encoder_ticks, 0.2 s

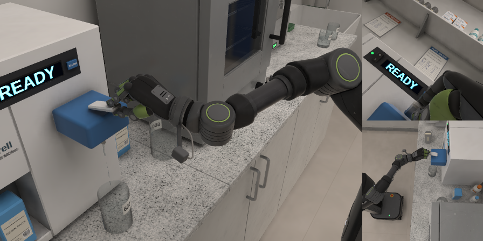R joints 135 -4 67 79 35 58 -71, 580 227 390, 84 22 -49, 49 9 87, 1, tips 16 36 113, 20 58 111, 6 50 62, -12 46 57, -25 44 53. Torso joints 781. Camera 117 624 747, 50 -67 -56, -81 -59 -1
3588,2003,2814,2947,2442,2703,1239,1,16,36,113,20,58,111,6,50,62,-12,46,57,-25,44,53,781

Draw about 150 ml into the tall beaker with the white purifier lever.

3590,1987,2866,2818,2650,2642,1042,0,18,50,109,21,51,109,6,51,61,-12,47,56,-25,44,53,781
